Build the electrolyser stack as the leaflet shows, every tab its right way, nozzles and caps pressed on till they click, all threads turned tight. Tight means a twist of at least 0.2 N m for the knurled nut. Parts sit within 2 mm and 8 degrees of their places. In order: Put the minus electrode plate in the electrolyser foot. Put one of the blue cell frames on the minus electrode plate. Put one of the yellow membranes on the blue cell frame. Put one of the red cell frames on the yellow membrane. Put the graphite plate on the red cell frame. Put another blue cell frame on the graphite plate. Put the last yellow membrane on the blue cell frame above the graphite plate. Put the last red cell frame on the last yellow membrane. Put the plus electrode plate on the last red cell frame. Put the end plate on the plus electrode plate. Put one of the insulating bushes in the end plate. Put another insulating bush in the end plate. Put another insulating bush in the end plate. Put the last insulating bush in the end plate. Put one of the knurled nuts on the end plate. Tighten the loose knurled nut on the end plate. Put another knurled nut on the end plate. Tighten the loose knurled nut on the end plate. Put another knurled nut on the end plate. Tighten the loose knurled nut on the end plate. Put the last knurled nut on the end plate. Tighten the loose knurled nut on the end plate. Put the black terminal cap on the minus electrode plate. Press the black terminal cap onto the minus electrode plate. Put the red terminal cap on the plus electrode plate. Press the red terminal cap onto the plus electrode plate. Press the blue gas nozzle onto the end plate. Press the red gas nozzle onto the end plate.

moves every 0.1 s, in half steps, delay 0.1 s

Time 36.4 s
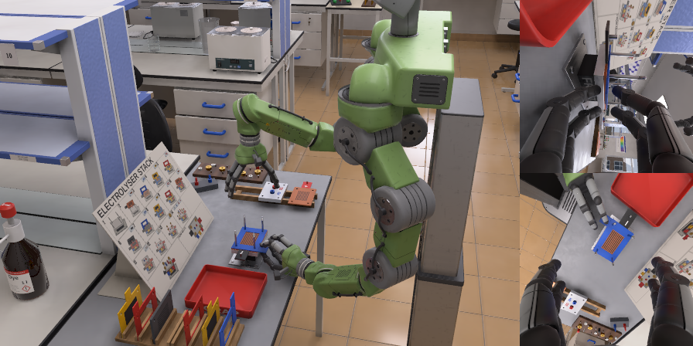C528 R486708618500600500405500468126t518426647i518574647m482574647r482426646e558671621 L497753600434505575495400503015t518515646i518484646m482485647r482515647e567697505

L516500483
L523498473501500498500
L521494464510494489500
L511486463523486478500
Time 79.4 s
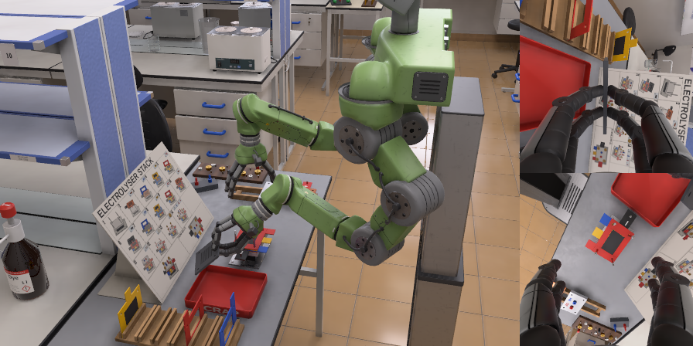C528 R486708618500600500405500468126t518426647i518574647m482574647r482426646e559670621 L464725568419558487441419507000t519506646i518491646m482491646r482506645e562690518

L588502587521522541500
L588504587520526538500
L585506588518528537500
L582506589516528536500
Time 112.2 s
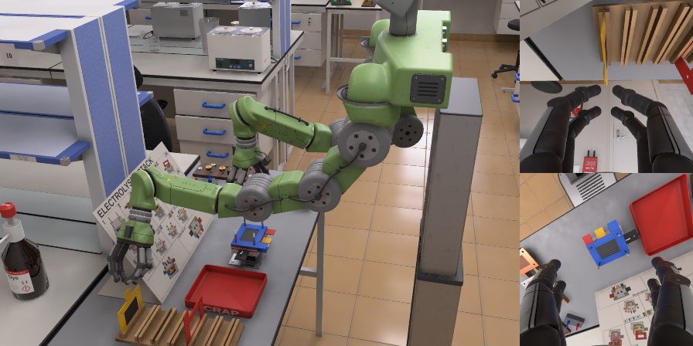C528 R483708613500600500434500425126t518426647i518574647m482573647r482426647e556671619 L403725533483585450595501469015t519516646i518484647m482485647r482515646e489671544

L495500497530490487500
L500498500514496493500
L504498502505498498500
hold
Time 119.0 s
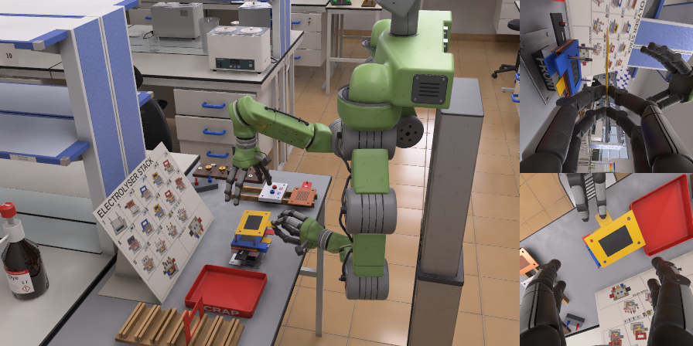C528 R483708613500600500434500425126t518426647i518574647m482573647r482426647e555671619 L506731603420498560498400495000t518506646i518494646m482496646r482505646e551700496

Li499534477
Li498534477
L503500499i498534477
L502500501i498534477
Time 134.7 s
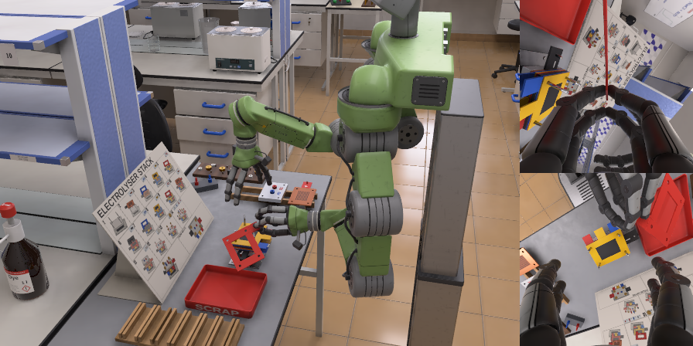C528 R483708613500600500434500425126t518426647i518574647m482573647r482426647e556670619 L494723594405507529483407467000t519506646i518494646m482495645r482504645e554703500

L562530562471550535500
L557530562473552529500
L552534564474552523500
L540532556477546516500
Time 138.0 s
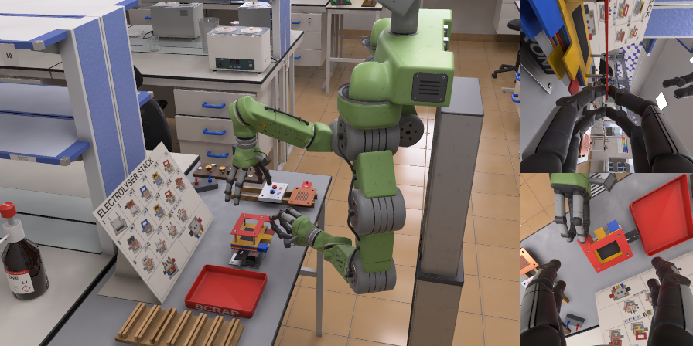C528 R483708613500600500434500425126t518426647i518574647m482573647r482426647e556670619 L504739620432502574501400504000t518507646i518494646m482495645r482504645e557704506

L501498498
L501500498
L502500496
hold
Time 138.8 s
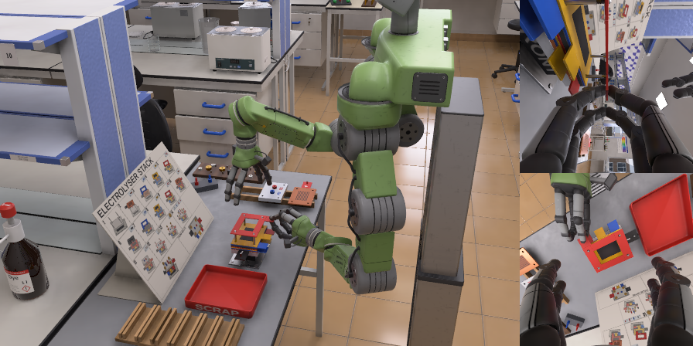C528 R483708613500600500434500425126t518426647i518574647m482573647r482426647e556670619 L504739620432502574501400504000t518507646i518494646m482495645r482504645e557704506

hold
L502500501
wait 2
L502500501503500499500
L502502501503498497500
L503506499
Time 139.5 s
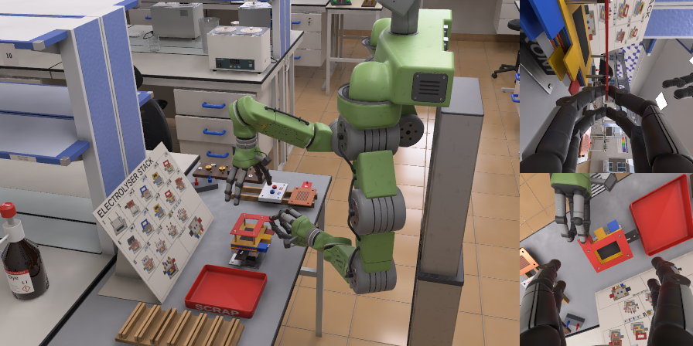C528 R483708613500600500434500425126t518426647i518574647m482573647r482426647e556670619 L504740620432502574500400503000t518507646i518494646m482495645r482504645e557704506

L502508501
L502506501
L503504499
L502504501
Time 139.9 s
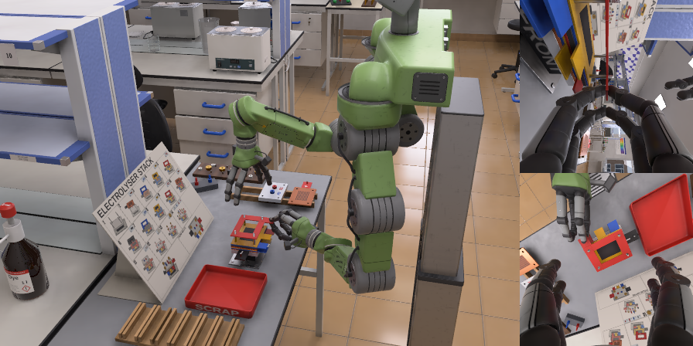C528 R483708613500600500434500425126t518426647i518574647m482573647r482426647e556670619 L504741620432502573499400502000t518507646i518494646m482495645r482504645e556704507

hold
L500500500
L501502498
L503502499
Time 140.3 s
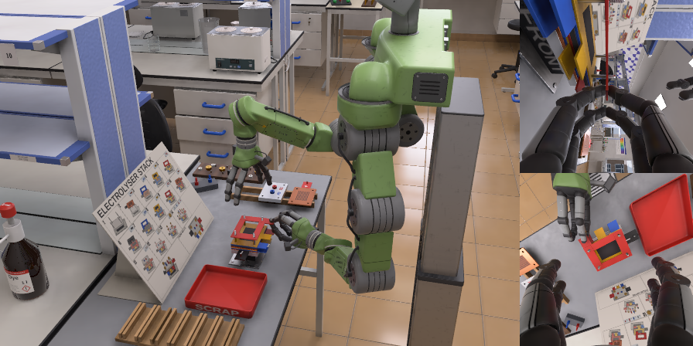C528 R483708613500600500434500425126t518426647i518574647m482573647r482426647e556670619 L504742620432502573499400502000t518507646i518494646m482495645r482504645e556705507

hold
L502500501
L504502502
hold
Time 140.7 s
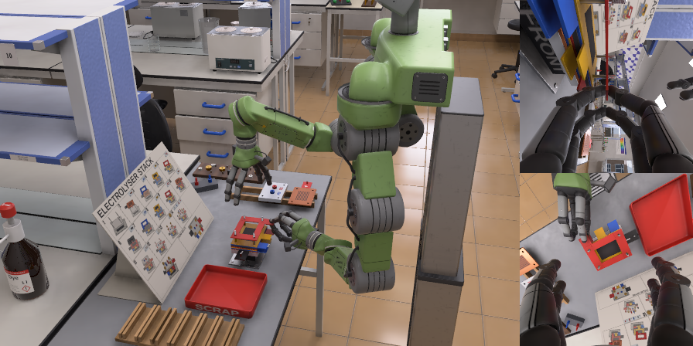C528 R483708613500600500434500425126t518426647i518574647m482573647r482426647e556670619 L504742620432502573499400502000t518507646i518494646m482495645r482504645e556705507

hold
hold
L503504499t500478487i499533477
L501510498500502500500
L501512498
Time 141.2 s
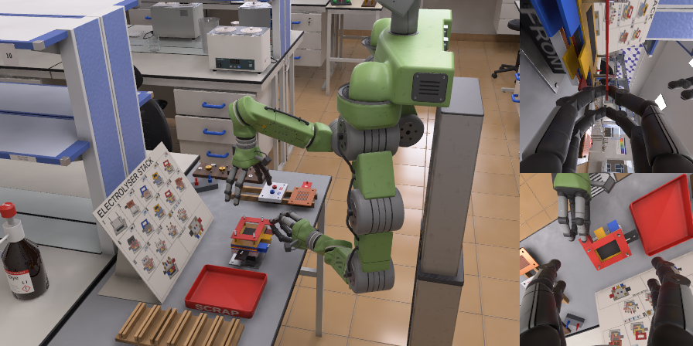C528 R483708613500600500434500425126t518426647i518574647m482573647r482426647e556670619 L504743620432502573499400502000t518507646i518494646m482495645r482504645e556705508

L501510498
L503508499
hold
hold
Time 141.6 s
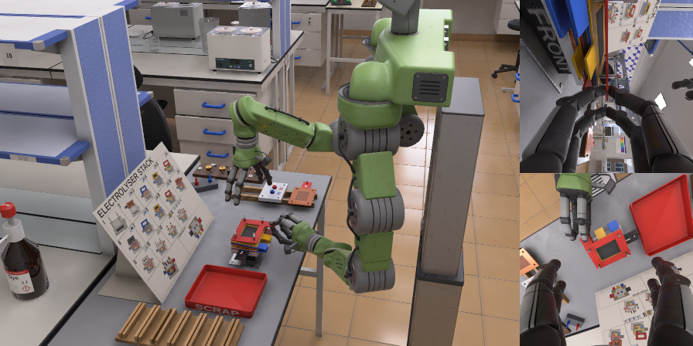C528 R483708613500600500434500425126t518426647i518574647m482573647r482426647e556670619 L504745620432502574499400502000t519507646i518495646m482495645r482504645e556705508

hold
L502500501
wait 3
Lt500486493i499521488m500520489r500480489
Lt500498499i500504499m500504499r500496499
Lt500501500i500499500m500499500r500501500
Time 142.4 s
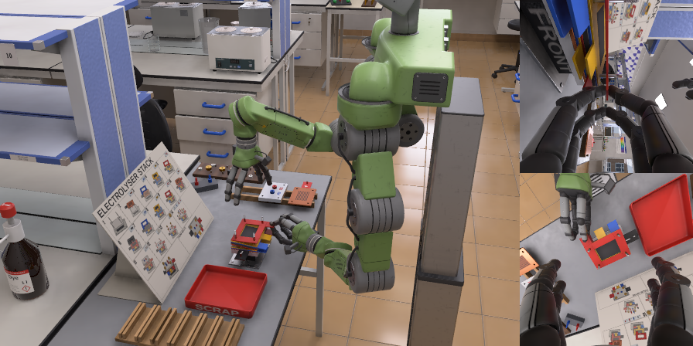C528 R483708613500600500434500425126t518426647i518574647m482573647r482426647e556670619 L504745620432502573499400502000t519508646i518494646m482494646r482505646e556705508

Lt500501500i500498500m500498500r500502500
L500500500t500501499i500497499m500497499r500503499
Lt500501499i500496500
Lt500504499i500492500m500496500r500506500
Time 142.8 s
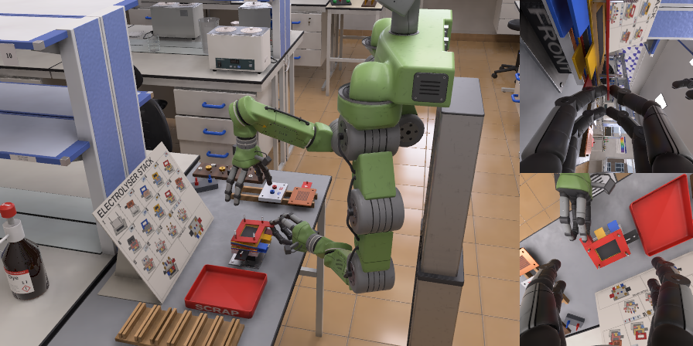C528 R483708613500600500434500425126t518426647i518574647m482573647r482426647e556670619 L504745620432502573499400502001t519511646i518494645m482491645r482508646e556705508

Lt500504500i500490501m500495501r500506501
Lt499504500i500488502
Lt500501501i500488503
Li500487503
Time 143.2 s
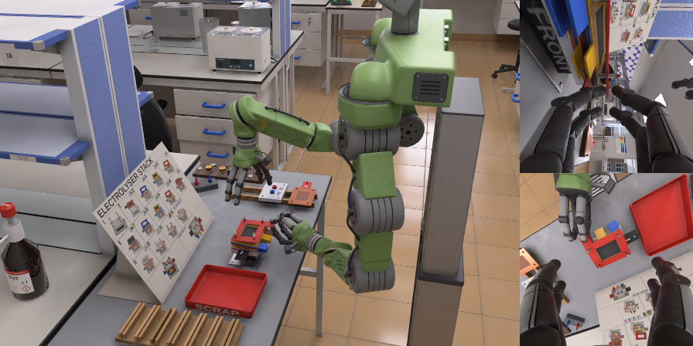C528 R483708613500600500434500425126t518426647i518574647m482573647r482426647e556670619 L504744620432502573499400502008t518515646i518491644m482487646r482513646e556705508

L501504498t500499500i500488503
L503504495i500489503
L507504490i500489503
L515502483i500490503
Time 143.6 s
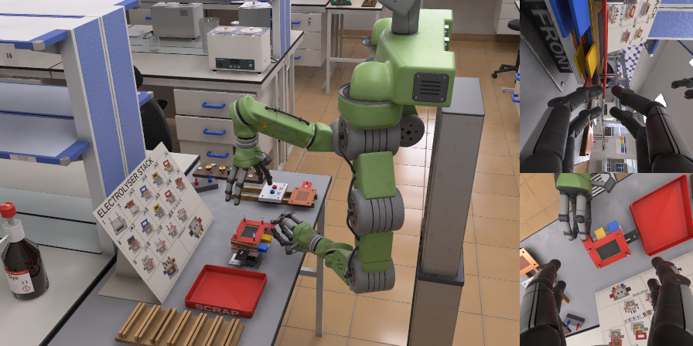C528 R483708613500600500434500425126t518426647i518574647m482573647r482426647e556670619 L505745619432502573499400502013t518514646i518485646m482486646r482513646e556705507

L523498473i500492503
L525490474
L518468484497502497500i500502500
L507440499498502495500i500507498
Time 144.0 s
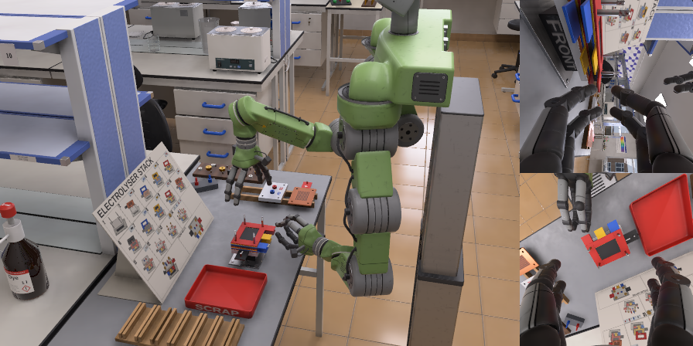C528 R483708613500600500434500425126t518426647i518574647m482573647r482426647e556670619 L509742615433504574498400503020t518514646i518478649m482486646r482513646e555703501

L495414511i500508498
L484398519501500503500
L480396524502498505500
L481408522
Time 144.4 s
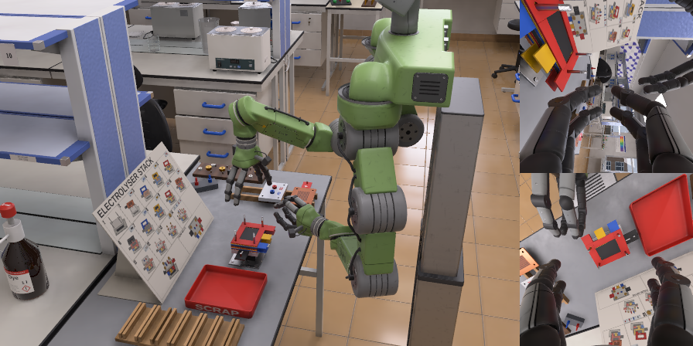C528 R483708613500600500434500425126t518426647i518574647m482573647r482426647e556670619 L507725617433504574497400503013t518514646i518485647m482486646r482513646e556700498

L486434516503498503500
L492460507
L498480504
hold
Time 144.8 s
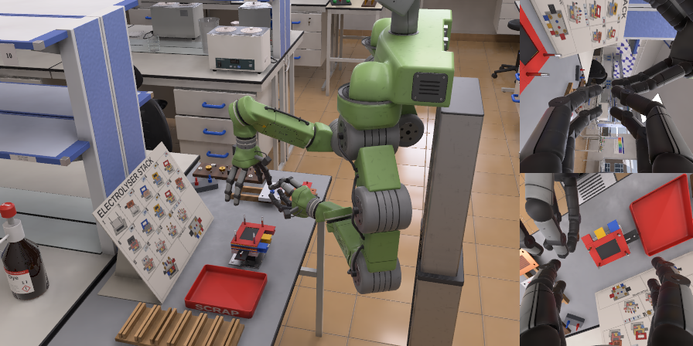C528 R483708613500600500434500425126t518426647i518574647m482573647r482426647e556670619 L504713620432502573499400502012t518514646i518486647m482486646r482514647e557698499

hold
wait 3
L503502499
hold
hold
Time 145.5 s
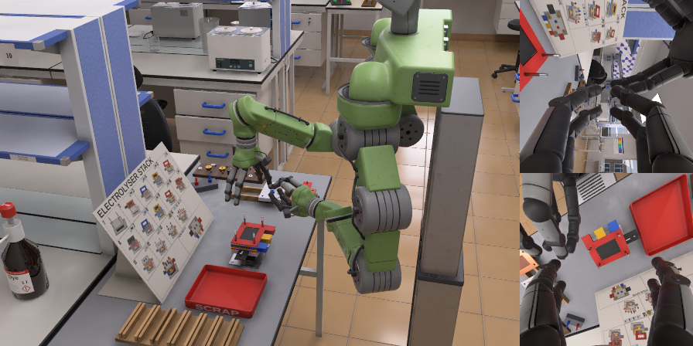C528 R483708613500600500434500425126t518426647i518574647m482573647r482426647e556670619 L504713620432502573499400502012t518514646i518486647m482486646r482514647e558698499

hold
B500499502
B502493510
B504485523
B507475537
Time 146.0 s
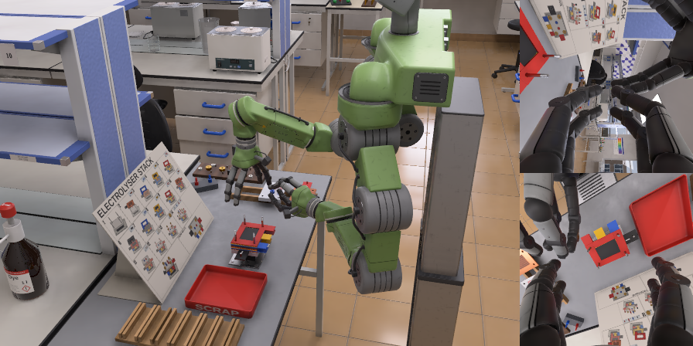C528 R483708612500600500435500424126t518426647i518574647m482573647r482426647e555670620 L504713620431502572499400502012t518514646i518486647m482486646r482514647e558698500

B509467549
B512460560
B513456568
B515452573
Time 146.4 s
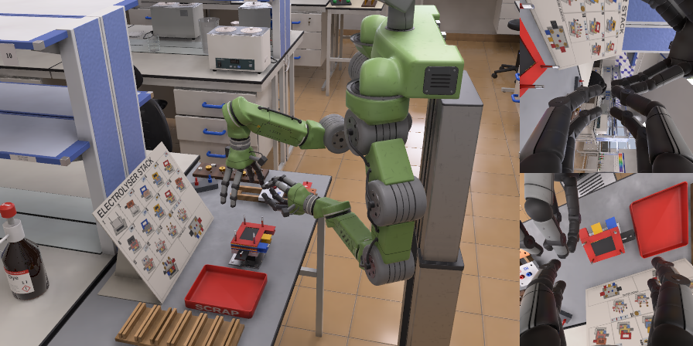C528 R477708611500600500448500415126t518426647i518574647m482573647r482426647e545670632 L496713622420502560499400502012t518514646i518486647m482486646r482514647e571698515

B516450576
B516451577
B515453574
B513456568
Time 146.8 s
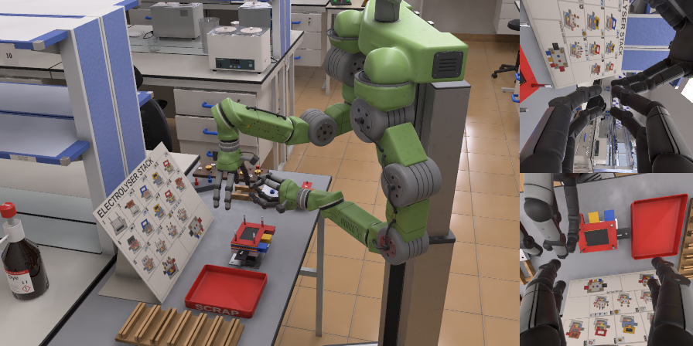C528 R470708608500600500466500406126t518426647i518574647m482573647r482426647e535670640 L487713623410502543499400501012t518514646i518486647m482486646r482514647e580698529

B512460560
B510467550
B507475538
L503498495 B504484525
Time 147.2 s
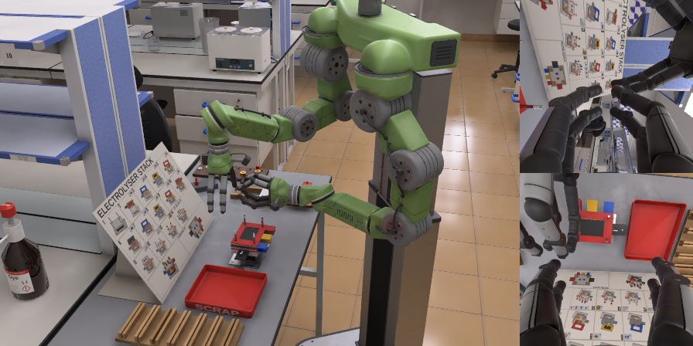C528 R463708605500600500483500401126t518426647i518574647m482573647r482426647e522670648 L477713622404502526498400501012t518514646i518486647m482486646r482514647e586698546

B502493511
hold
hold
hold
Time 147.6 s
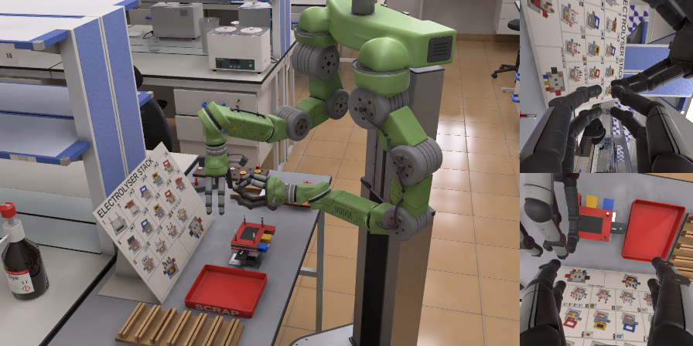C528 R462708603500600500488500401126t518426647i518574647m482573647r482426647e518670649 L475713621402502522498400501012t518514646i518486647m482486646r482514647e588698551

hold
hold
R486488498494494499500 L507506519511494496500t500503500i500498500m500497501r500503500
R470474488486486498500 L515512534525488489500t500508500i500492500m500491501r500509500
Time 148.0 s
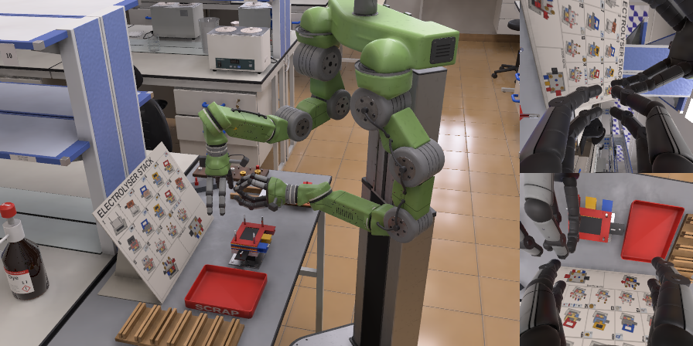C528 R462708603500600500488500401126t518426647i518574647m482573647r482426647e518670649 L476713620402502521498400500012t518514646i518486647m482486646r482514647e586698551

R450454475476476495500 L522518548539482483500t500513500i500486500m500486500r500514500
R434440467467466496500 L528522559549476479500t500516500i500483500m500483500r500517500
R420426463462460496500 L531526567552470478500t500518500i500481500m500481500r500519500
R413418460461456498500 L531526572551466475500t500518500i500481500m500481500r500519500
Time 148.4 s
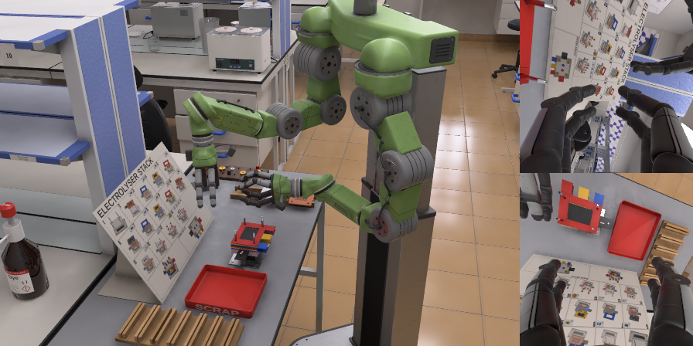C528 R452699597504599485504484401126t518426647i518574647m482573647r482426647e509666646 L480717629401508511490404474037t518527646i518474647m482474647r482526647e577701555

R414410462462454502500e414430487 L532526570549462474500t500518500i500481500m500481500r500519500e472510555
R418404467463456509500e424424493 L532526568548460476500t500516500i500482500m500482500r500518500e465504609
R427396473463460518500 L534528569547456475500t500511500
R435390479466464526500 L535524567547454475500
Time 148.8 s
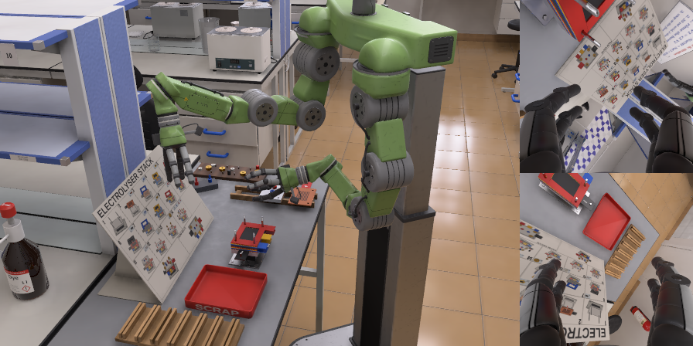C528 R434681588514591462535460416126t518426647i518574647m482573647r482426647e491652643 L486723642403524491487423438081t518549647i518452647m482452647r482548647e568704574

R442386487469466534500 L537526563544454476500i500498499
R450382494473468540500 L537526563544454476500
R458378505476472546500 L537526563544452476500
R468376512477474549500 L538526561543452478500
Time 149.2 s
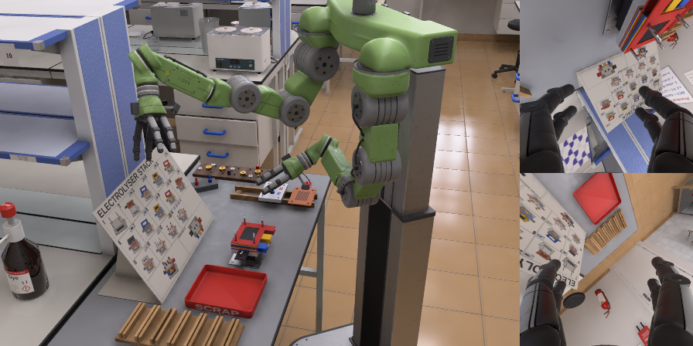C528 R420657585507583445564454439126t518426647i518574647m482573647r482426647e480641643 L494730656415545472501448414093t518554647i518446647m482445647r482555647e563700598

R477376522479476550500 L542524561543452478500
R487376529480476553500 L546524559545452479500
R497376540483478556500 L548522558546452482500
R506380549486480555500 L549522556546452482500
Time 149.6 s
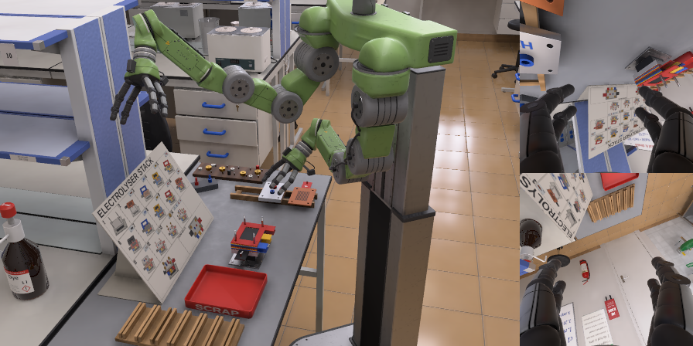C528 R414631589490573433588475459126t518426647i518574647m482573647r482426647e477635647 L503736668435566463527475407093t518555647i518446646m482445647r482555647e560691616

R514386555486482553500e492490541 L550520554546454482500
R520390562488484554500e493492543 L551518552545454483500
R527396570494488557500 L552518550546452482500
R534400575496492556500 L549518547545450479500
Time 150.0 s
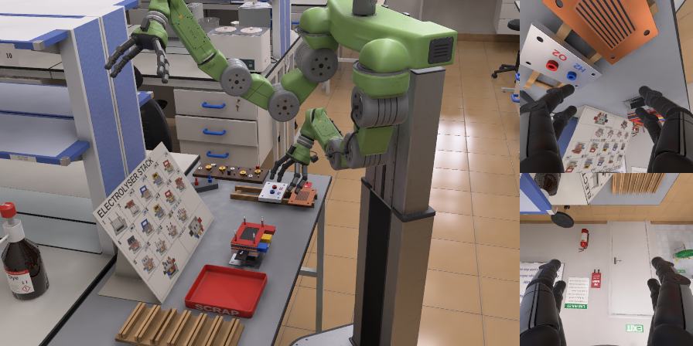C528 R415606601472558424596509473126t518426647i518574647m482573647r482426647e476633656 L514742680455584469557499417093t518555647i518446646m482445647r482555647e558685624

R538406579501496555500 L547520542540450476500
R541412583503502554500 L543520540539450474500
R546418587506506554500 L539522536535452472500
R548424591509512553500 L535522529530454472500
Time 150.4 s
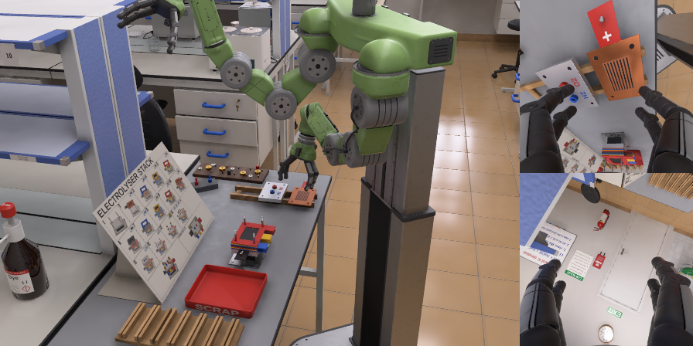C528 R423583621451541423582552475126t518426647i518574647m482573647r482426647e478630670 L526747692482597486586508449093t518555647i518446646m482445647r482555647e555683625

R549430595512516550500 L526520521524462476500
R549436600514520546500 L518514513517472482500
R547442603516526541500 L508506506510486489500
R543450597515528534500
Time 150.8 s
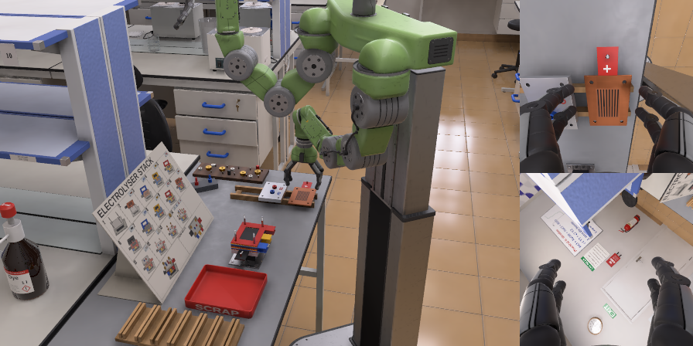C528 R432568643429526434555579473126t518426647i518574647m482573647r482426647e482628684 L531750696500600498596500473093t518555647i518446646m482445647r482555647e553684623

R527468561510518520500 L503500499502500501500
R512488521503508508500
hold
R499500493
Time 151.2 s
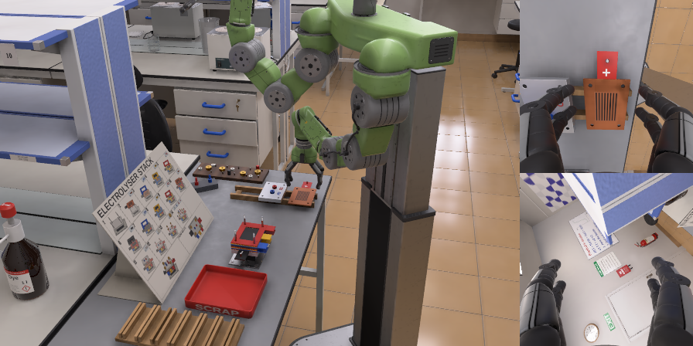C528 R436563655420520444541587473126t518426647i518574647m482573647r482426647e485627690 L531751697500600499596500473093t518555647i518446646m482445647r482555647e553684623

hold
hold
R505498498 L503498497
L504498495
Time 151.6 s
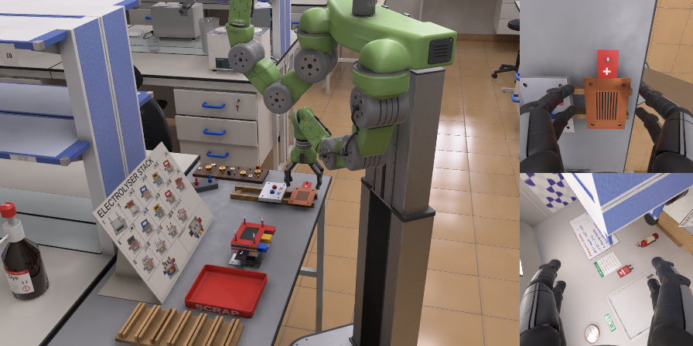C528 R436563654420520444541587472126t518426647i518574647m482573647r482426647e484627690 L531751697500600500596500473093t518555647i518446646m482445647r482555647e553684623

hold
hold
hold
hold
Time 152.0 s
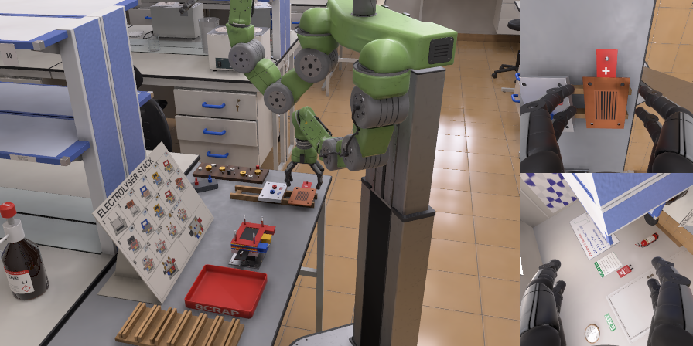C528 R436563654420520444541587472126t518426647i518574647m482573647r482426647e484627689 L531750696500600500596500473093t518555647i518446646m482445647r482555647e554685622

R516484547505514509500
R528472597509530515500e529490571
R529474624504536511500
R518486627495536502500
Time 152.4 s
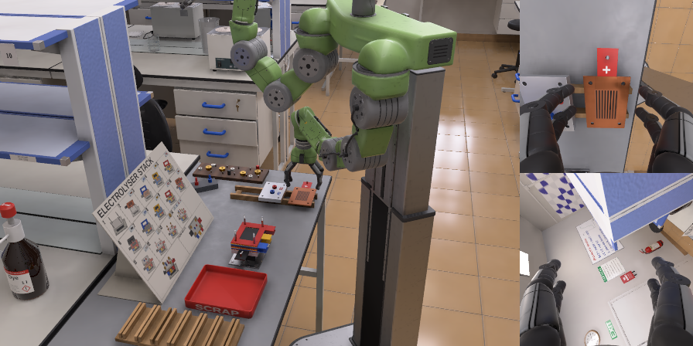C528 R438560667412517456531590471126t518426647i518574647m482573647r482426647e490625700 L531750696500600500596500473093t518555647i518446646m482445647r482555647e553685623

R500504623485532491500
R483520618473526481500
R467538610466520473500
R457552603461518471500
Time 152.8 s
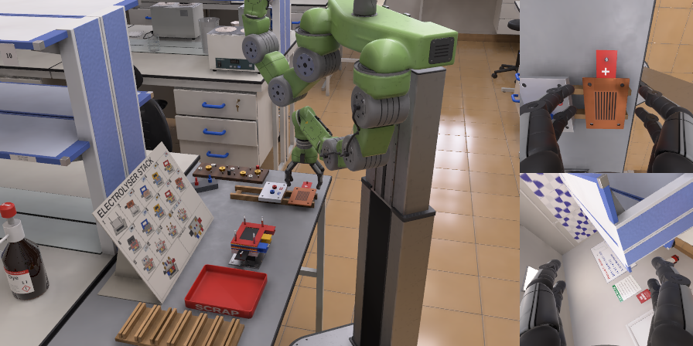C528 R438561691406519472530584455126t518426647i518574647m482573647r482426647e496625709 L531750696500600500596500473093t518555647i518446646m482445647r482555647e554685622

R452564595458516467500
R449574587456514466500 L501500498
R447582577455514464500
R447590568453518463500
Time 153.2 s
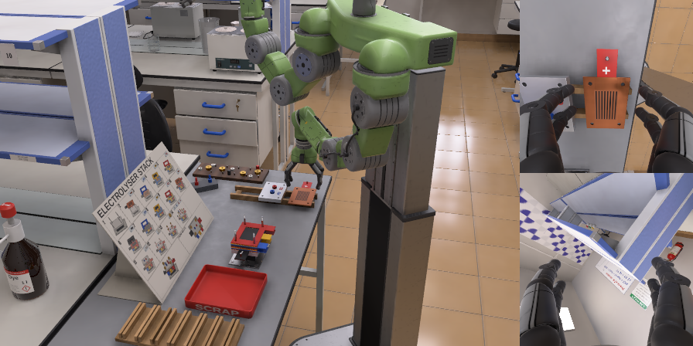C528 R428574712409533474541557429126t518426647i518574647m482573647r482426647e498628713 L531750696500600500596500473093t518555647i518446646m482445647r482555647e554685622

R450598556453522463500
R452604546456526462500
R457608540457530460500
R463610533459534459500
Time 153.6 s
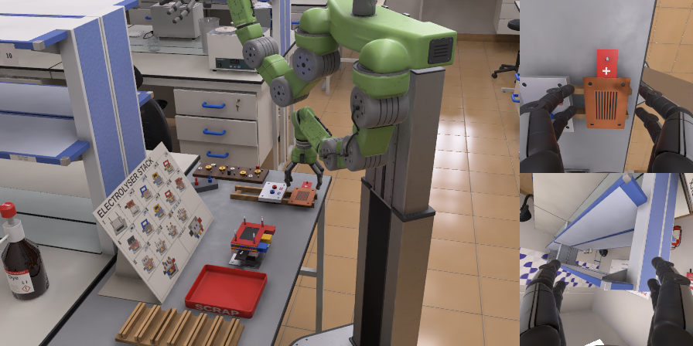C528 R416596726417548473539517410126t518426647i518574647m482573647r482426647e495632713 L531751696500600500596500473093t518555647i518446646m482445647r482555647e554685622

R470612528459538459500
R476614520462542458500
R483614512467544458500
R490612508468546459500
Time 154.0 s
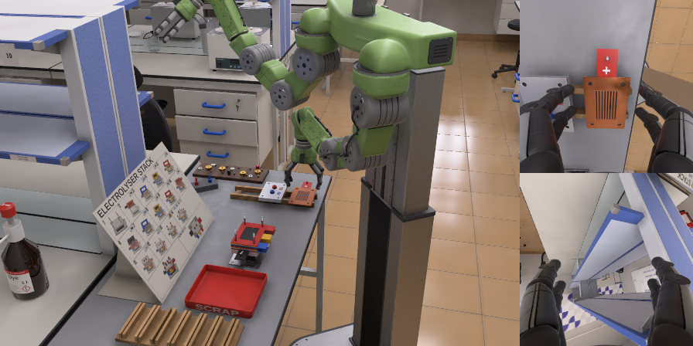C528 R409621732427564477512479403126t518426647i518574647m482573647r482426647e492637710 L531751696500600500596500473093t518555647i518446646m482445647r482555647e554685622

R497610503470548460500
R503608497475548460500
R510608492477550459500
R515608487480550458500
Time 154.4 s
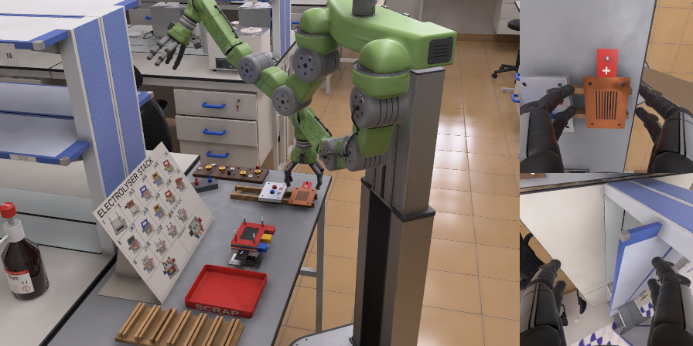C528 R408646734442580484470461413126t518426647i518574647m482573647r482426647e491642705 L531751696500600500596500473093t518555647i518446646m482445647r482555647e554685622

R521608483484552458500
R527606479486554458500
R531606475491554458500e496528471 Le498496504
R536602470496552456500e495524469
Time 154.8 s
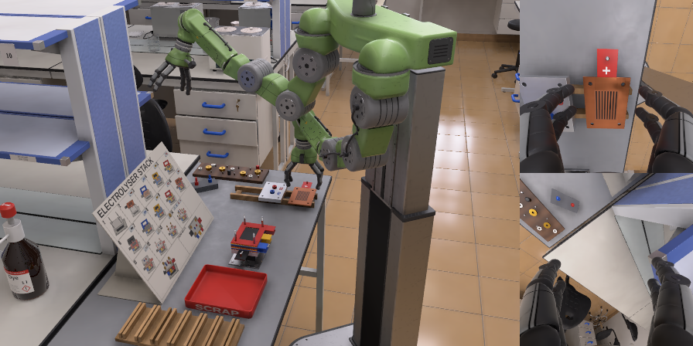C528 R412670731464593490429466438126t518426647i518574647m482573647r482426647e491647698 L531751696500600500596500473093t518555647i518446646m482445647r482555647e554685622

R538596469500550458500e494522471
R538586469502546461500
R532566478504536471500
R523542484505524480500
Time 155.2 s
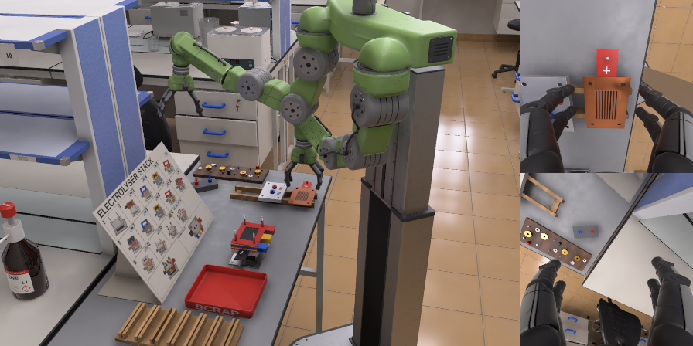C528 R420691725491600497405491470126t518426647i518574647m482573647r482426647e490652692 L531751696500600499596500473093t518555647i518446646m482445647r482555647e554684622

R513520491502512490500
hold
hold
hold
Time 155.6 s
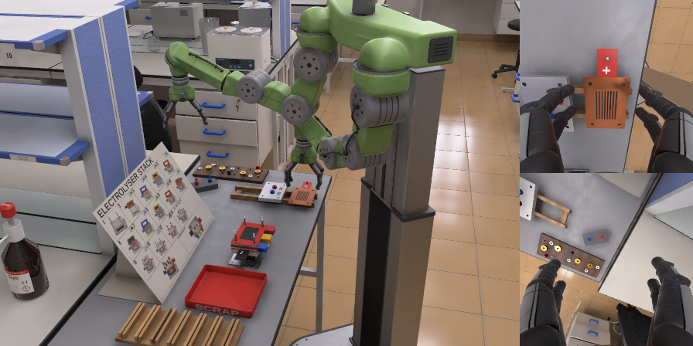C528 R423697723500600500402500481126t518426647i518574647m482573647r482426647e490653690 L531751696500600500596500473093t518555647i518446646m482445647r482555647e554684622

hold
L502512496
L503524495
L504530495
L503530497
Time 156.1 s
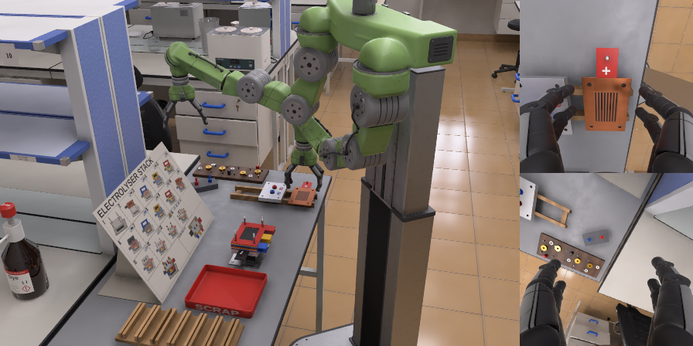C528 R423697723500600500402500481126t518426647i518574647m482573647r482426647e490653690 L531753696500600499596500473093t518555647i518446646m482445647r482555647e553685622

L503528499
L501522498
L501510498
hold
